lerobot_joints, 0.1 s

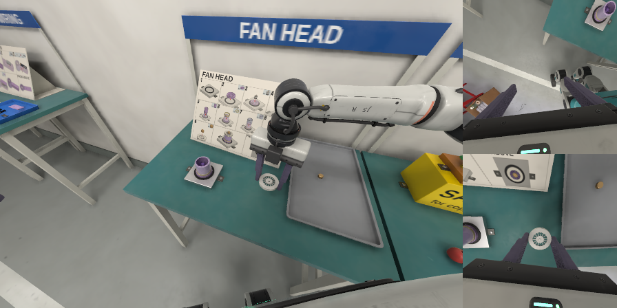R joints 96 45 -95 115 -86 89 -71, 404 -176 878, -1 -1 -100, -64 -77 1, 59. L joints 9 123 17 117 131 -96 32, 304 356 1084, 0 0 -100, 0 -100 0, 128. Torso joints 298. Base. Head -10 45. Camera 150 -14 1270, 70 -12 -71, -17 -99 0
{"right_j1.pos": 96.1, "right_j2.pos": 45.3, "right_j3.pos": -94.6, "right_j4.pos": 114.9, "right_j5.pos": -86.0, "right_j6.pos": 88.6, "right_j7.pos": -70.6, "right_grip.pos": 46, "left_j1.pos": 8.7, "left_j2.pos": 122.8, "left_j3.pos": 17.3, "left_j4.pos": 116.6, "left_j5.pos": 131.1, "left_j6.pos": -96.3, "left_j7.pos": 31.5, "left_grip.pos": 100, "t1.pos": 298.5, "forward.pos": 0.0, "left.pos": 0.0, "turn_left.pos": 0.0, "pan.pos": -9.9, "tilt.pos": 45.0}

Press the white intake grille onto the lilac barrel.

{"right_j1.pos": 95.9, "right_j2.pos": 35.5, "right_j3.pos": -93.3, "right_j4.pos": 106.1, "right_j5.pos": -85.4, "right_j6.pos": 88.9, "right_j7.pos": -69.6, "right_grip.pos": 37, "left_j1.pos": 8.7, "left_j2.pos": 122.8, "left_j3.pos": 17.2, "left_j4.pos": 116.5, "left_j5.pos": 131.1, "left_j6.pos": -96.4, "left_j7.pos": 31.5, "left_grip.pos": 100, "t1.pos": 298.9, "forward.pos": 0.0, "left.pos": 0.0, "turn_left.pos": 0.0, "pan.pos": -9.9, "tilt.pos": 45.0}
